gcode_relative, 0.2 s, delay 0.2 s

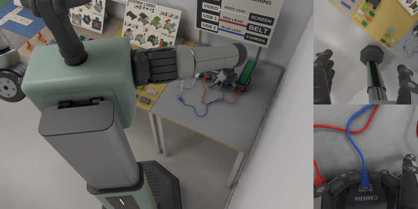R 447 -590 729, 7 1 -100, 51 86 4, 11, tips 0 -17 128, 23 84 143, 0 11 130, -23 78 145. L 531 184 1387, 0 0 -100, 0 -100 0, 126, tips 0 76 145, 23 -74 147, 0 -74 147, -23 -74 147. Base. Camera -489 -248 1938, 58 4 -81, -6 -99 -10

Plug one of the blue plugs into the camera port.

T1 G91 G1 X4.0 Y-2.0 Z0.1 A-0.5 B-0.8 C0.5 S0.0
T2 G91 G1 X-0.3 Y0.0 Z0.0
M100 (base) -0.3 0.2 0.0
